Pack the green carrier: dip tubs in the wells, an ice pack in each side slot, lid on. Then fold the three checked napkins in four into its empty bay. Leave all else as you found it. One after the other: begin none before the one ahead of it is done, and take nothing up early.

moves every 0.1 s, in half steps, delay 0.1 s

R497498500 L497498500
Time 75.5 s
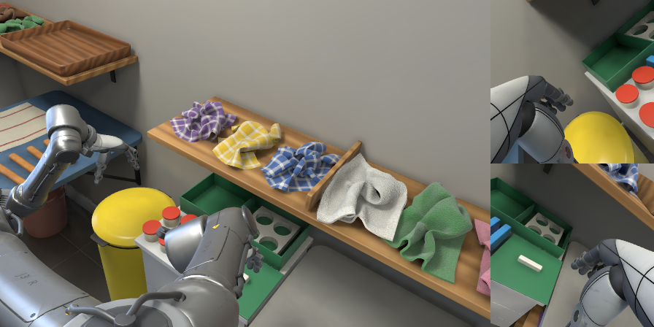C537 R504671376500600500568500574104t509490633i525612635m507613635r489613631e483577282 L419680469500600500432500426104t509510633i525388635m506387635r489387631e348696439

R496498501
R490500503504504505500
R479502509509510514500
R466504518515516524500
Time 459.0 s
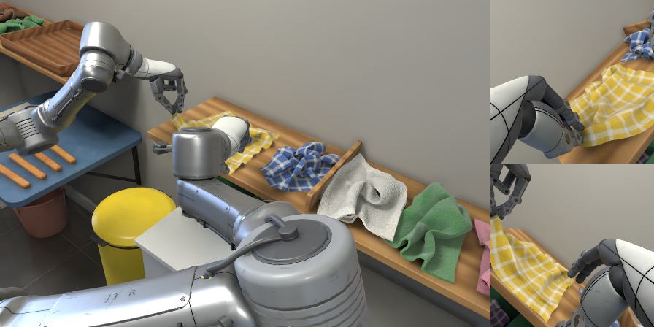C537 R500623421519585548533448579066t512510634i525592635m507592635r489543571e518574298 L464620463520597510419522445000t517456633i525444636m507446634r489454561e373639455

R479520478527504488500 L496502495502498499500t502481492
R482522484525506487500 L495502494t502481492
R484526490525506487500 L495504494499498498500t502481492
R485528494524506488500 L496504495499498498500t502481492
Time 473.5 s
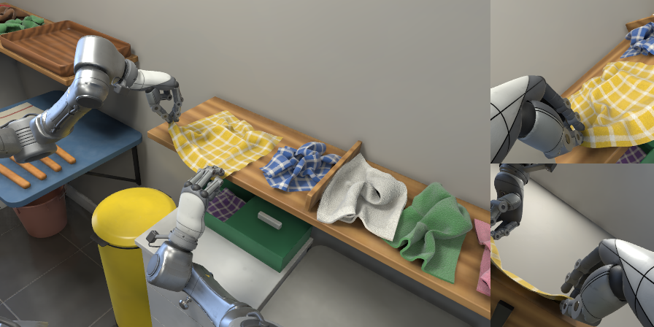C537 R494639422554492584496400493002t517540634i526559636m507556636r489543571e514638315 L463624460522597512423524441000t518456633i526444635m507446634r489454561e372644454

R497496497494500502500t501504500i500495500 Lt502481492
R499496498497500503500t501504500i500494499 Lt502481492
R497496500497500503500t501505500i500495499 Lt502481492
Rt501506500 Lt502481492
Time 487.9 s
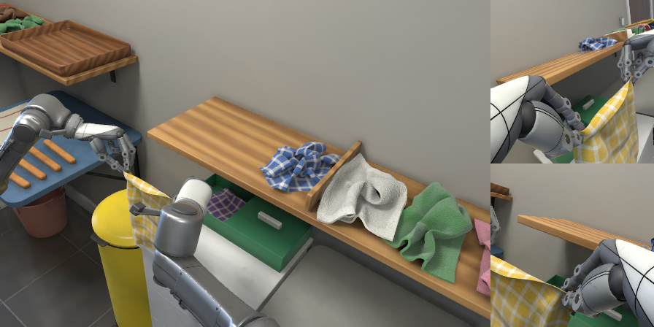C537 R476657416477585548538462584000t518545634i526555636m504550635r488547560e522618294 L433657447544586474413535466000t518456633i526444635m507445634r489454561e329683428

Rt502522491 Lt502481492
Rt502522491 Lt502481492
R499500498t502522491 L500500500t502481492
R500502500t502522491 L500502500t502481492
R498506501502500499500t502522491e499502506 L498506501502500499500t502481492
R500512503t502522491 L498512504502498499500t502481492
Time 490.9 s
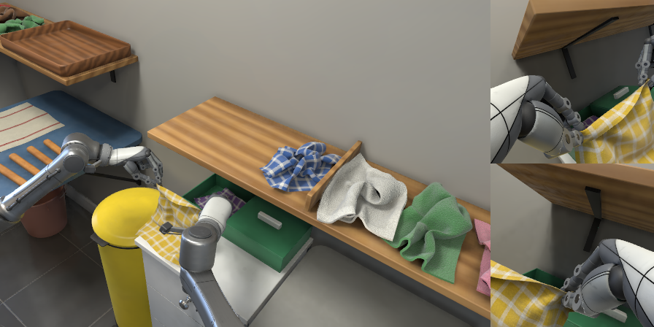C537 R491686438491580559542449575000t518545634i526555636m504549635r488547560e511649306 L448685469557581492425548455000t518456633i526444635m507445634r489454561e337692414

R511520517503504497500t502522491 L511522517503494497500t502481492
R513522515503502497500t502522491 L513520515503494497500t502481492
R510522515505502496500t502522491e483524514 L513520515505494496500t502481492
R510522515505504496500t502522491e481526515 L510522515505494496500t502481492
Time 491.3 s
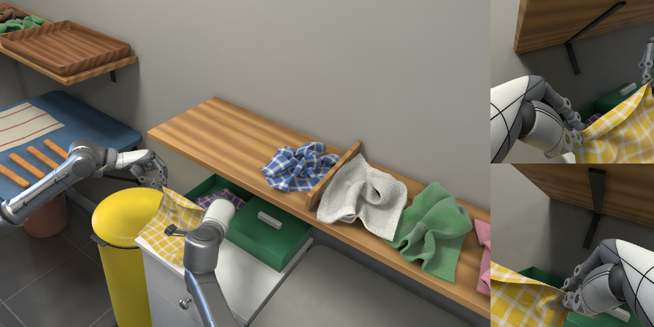C537 R494690442494579561543447573000t518545634i526555636m504549635r488547560e507654308 L451690473559581495427550454000t518456633i526444635m507445634r489454561e340693412

R509520514505504496500t502522491e477532513 L509522514505492496500t502481492
R509520511503506495500t502523491 L508520509505492496500t502481492
R505516509505506493500t502523491 L506518508506492495500t502481492
R502514506506504495500t502522491 L504514505505494496500t502481492
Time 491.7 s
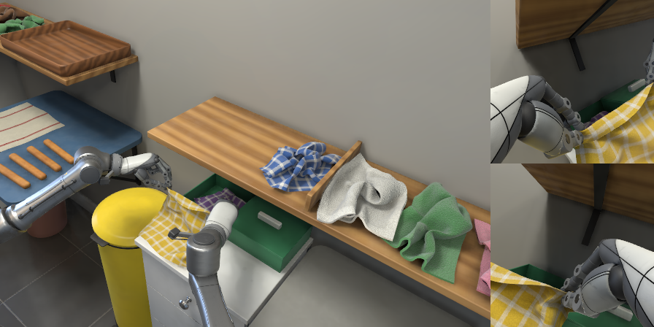C537 R496695445499577563544443570000t518545635i526555636m504549635r488547560e503661310 L453695476561579501431554452000t518456633i526444635m507446634r489454561e342695409

R501510504t502522490 L503510503503494497500t502481492
R501506502502502499500t502522490 L501504502503496497500t502481492
Rt502522491 L500502500t502481492
Rt502522491 Lt502481492
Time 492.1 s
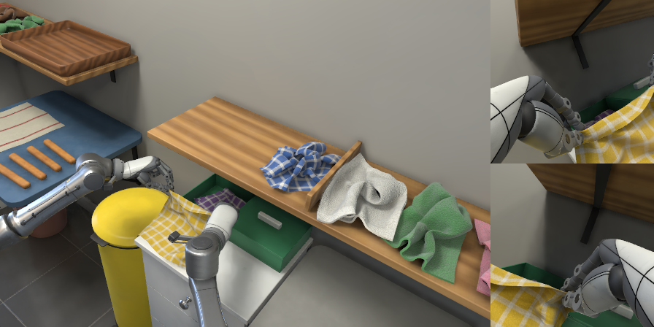C537 R497698446501576565544441568000t518545634i526555636m504549634r488547560e500664310 L454697477563578505434557451000t518456633i526444635m507446634r489454561e343695406

Rt502522491 Lt502481492
Rt502522490 Lt502481492
Rt502523490 Lt502481492
R499496498502502499500t502523491 L499494498t502481492
R500492500t502523491 L499492498502498499500t502481492
R501486502503506497500t502523490 L499486498503496497500t502481492
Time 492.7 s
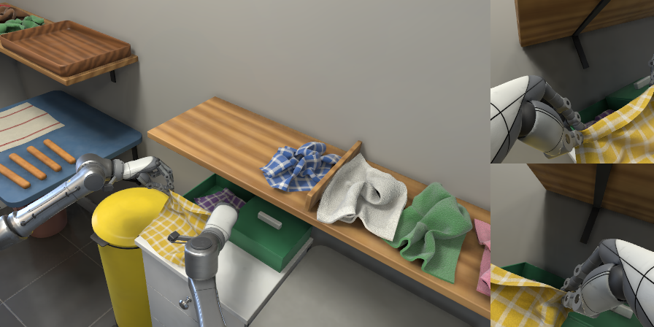C537 R497697446502576566544440567000t518545635i526555636m504549634r488547560e500664310 L454697477563578505434557451000t518456633i526444635m507446634r489454561e343696406

R503478503503510495500t502522490 L499482498503496495500t502481492e503500497
R504474505505514493500t502522490 L502476499505496493500t502481492e500498500
R504470507506516492500t502522490 L502476499505494493500t502481492e502500499
R504470507508518491500t502523490 L502474499506492492500t502481492e505502493
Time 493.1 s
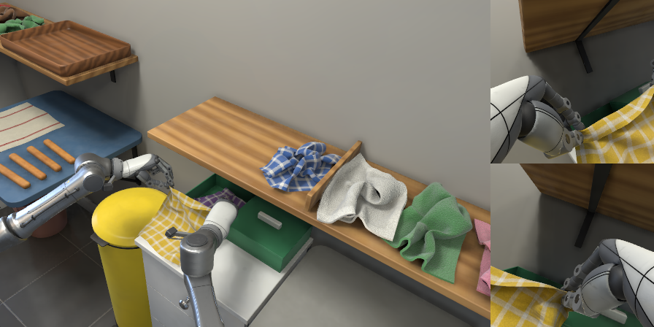C537 R498693447510573567547437562000t518545634i526555636m504549634r488547560e499665312 L454693477565575510438561450000t518456633i526444635m507446634r489454561e343696405

R503470510507518489500t502523491 L502474499506492492500t502481492e507504489
R504470512507518489500t502523491 L502472499508492491500t502481492e508504488
R504470512507520489500t502523491 L502474499509490492500t502481492e510504487
R504470512507520489500t502523490 L502476499508490491500t502481492e513504484
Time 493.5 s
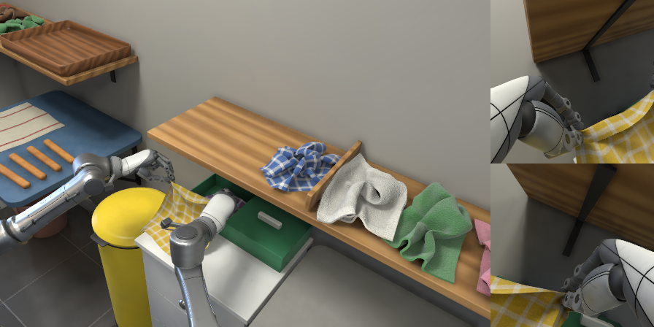C537 R500687450524569568550431552000t518545635i526555636m504549634r488547560e496667317 L455687478569570517445567450000t517456633i526444635m507446634r489454561e344697402

R506470513507520486500t502522490 L502476499508490491500t502481492e514504483
R507474515507518486500t502522490 L503478500510492490500t502481492e516504482
R506476513505518488500t502523490 L504478499511492491500t502481492e517504483
R504478512505516491500t502523491 L502482499509492492500t502481492
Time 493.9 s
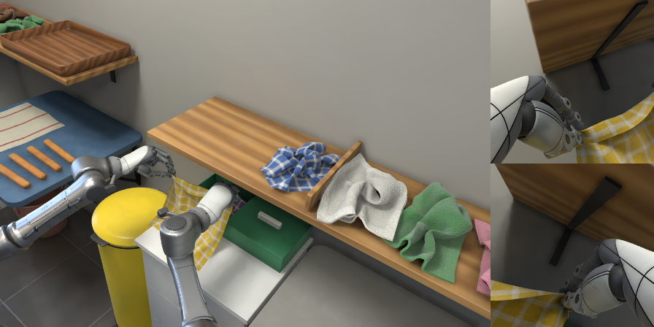C537 R503680453541562567550423541000t518545634i526555636m504549634r488547560e492668324 L456682479572564527453574451000t517456633i526444635m507446634r489454561e347698398

R503482510505512491500t502523491 L502486499506494495500t502481492
R502488506504508492500t503523491 L502490499503496495500t502481492
R501492502t502523490 L502492499503496497500t502481492
R500494500500502497500t502523490 Lt502481492
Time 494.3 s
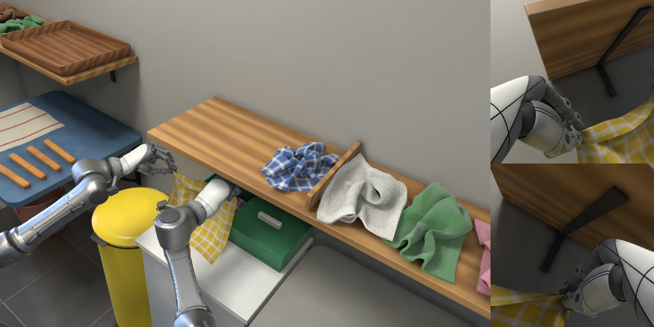C537 R504678455548558565548420536000t518545635i526555636m504549634r488547560e489668327 L456680479573561532457577452000t517456633i526444635m507446634r489454561e350698395

Rt502523490 L499496498502500499500t502481492
Rt502523490 Lt502481492
Rt502523490 Lt502481492
Rt502523490 Lt502481492
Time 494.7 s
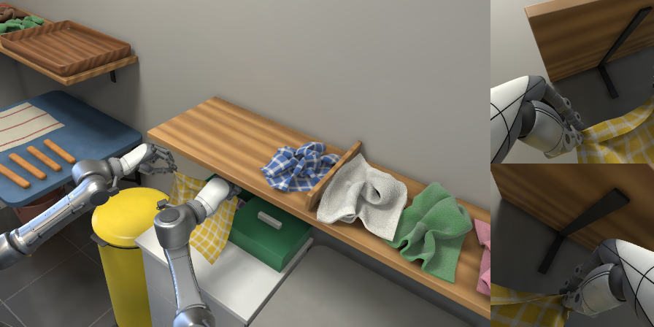C537 R504677455549558565548420536000t518545635i526555636m504549634r488547560e489668328 L456680479573560533458577453000t517456633i526444635m507446634r489454561e350698395

Rt502523490 Lt502481492
Rt502523490 Lt502481492
R497498497t502523490 L497498497t502481492
R495498494t502523491 L496496495t502481492
R493496488502500499500t502523491 L494496489t502481492
R489496483t502523490 L491494486500500497500t502481492
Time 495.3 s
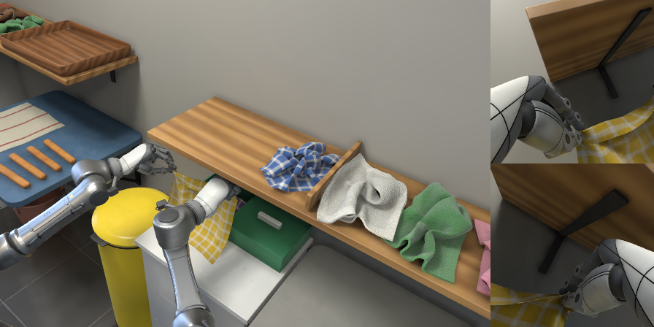C537 R503677453549558565547419535000t518545635i526555636m504549634r488547560e489669327 L456679478573560532458577453000t517456633i526444635m507446634r489454561e349699394

R484494477503500500500t502523490e504502486 L489492483t502481492
R480492472504498499500t502523490 L484490480502500496500t502481492
R479490468t502523490 L481490477t502481492
R477492465502496499500t502523490 L481488474500500497500t502481492
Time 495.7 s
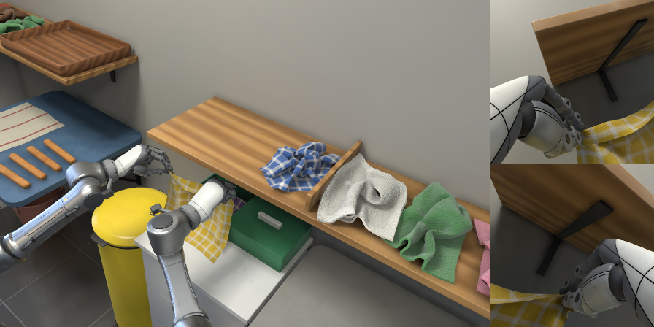C537 R499676448549556567547419534000t518545635i526555636m504549634r488547560e490670322 L452678474574558533460579453000t517456633i526444635m507446634r489454561e347700390

R475490466503496500500t502523490 L483488476499502498500t502481492
R477490465503496500500t502523490 L481486474499502498500t502481492
R478490467503496500500t502523490e508504475 L480486475497502497500t502481492
R478488467503496500500t502523490e510500474 L480484475497504497500t502481492
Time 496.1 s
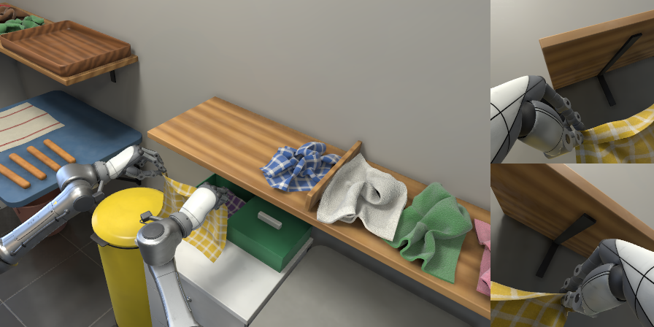C537 R494674442546555569546418534000t518545635i526555636m504549634r488547560e491672316 L449675469576557532460579453000t517456633i526444635m507446634r489454561e343701387

R478488467503494503500t502523490 L480486475t502481492
R476486468501494504500t502523490 L480484475497504500500t502481492e471500506
R477484469499494506500t502523490 L481482474496506501500t502481492e462498523
R480484470499492508500t502523490 L481482477495508504500t502481492e454492538
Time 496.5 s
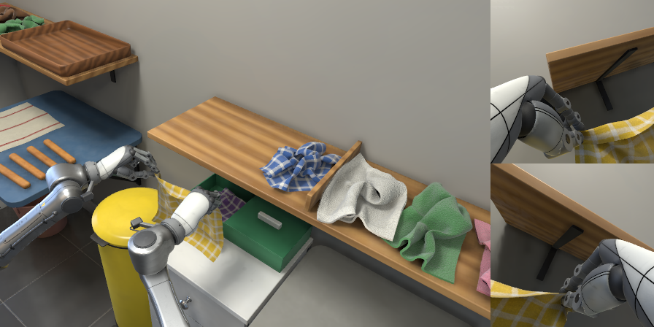C537 R490672435542556572547419536000t518545635i526555636m504549634r488547560e493672310 L445672464577558528459578452000t517456633i526444635m507446634r489454561e337701388

R480484470496492511500t502523490 L481480477494510505500t502481492e450486549
R480482470496490514500t502523490 L481480477491512508500t502481492e451484553
R482480471494488515500t502523490 L481478477489514509500t502481492e457482555
R483478470494488515500t502523490 L481478477489514512500t502481492e463480556
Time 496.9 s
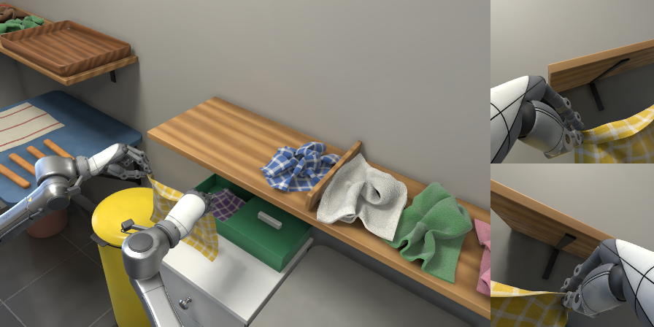C537 R485669429531562572551425542000t518545635i526555636m504549634r488547560e496671304 L441669459575563518451572451000t517456633i526444635m507446634r489454561e327698397

R482478471493488516500t502523490 L481478477489514512500t502481492e464476558
R482480471493486516500t502523490 L481476477489514512500t502481492
R483478473491484515500t502522490 L482476478489518512500t502481492
R484478471490482516500t502522490 L484476477487520513500t502481492
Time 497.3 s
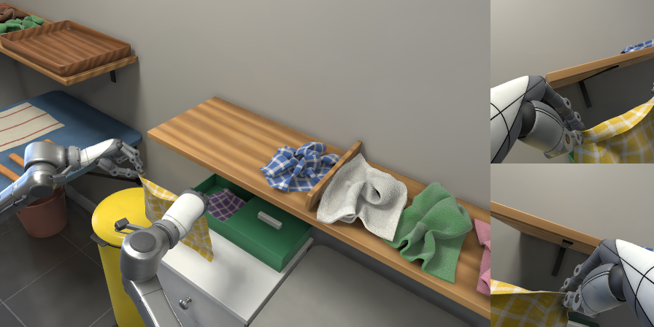C537 R481665423516568571555434551000t518545635i526555636m504549634r488547560e500666298 L437664454571571505440564452000t518456633i526444635m507446634r489454561e319693409

R486478473488478520500t502522490 L482476478486522514500t502481492
R484476474486476521500t502523491e544440472 L484476480486524517500t502481492
R484476474487478519500t502523491 L484478480487522519500t502481492
R484480474484480515500t502523491 L484480480488520520500t502481492
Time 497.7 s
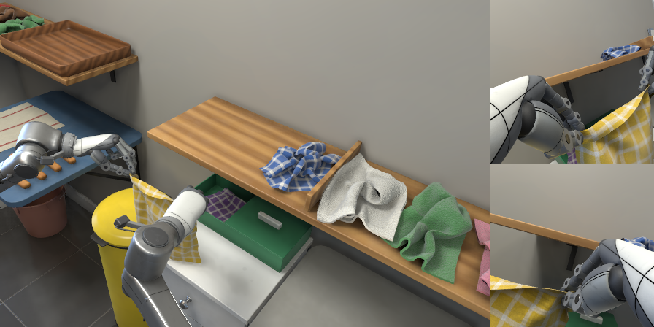C537 R477661418495575565554447565000t518545635i526555636m504549634r488547560e508656292 L434661449561578487426551457000t518456633i526444635m507445634r489454561e312681425

R485486476483486511500t502522490 L486484480491514518500t502481492
R486490480484490508500t502522491 L489488483494510515500t502481492
R487494485487492506500t502522491 L490494485496508514500t502481492
R491494486488494504500t502522491 L491494486497506513500t502481492
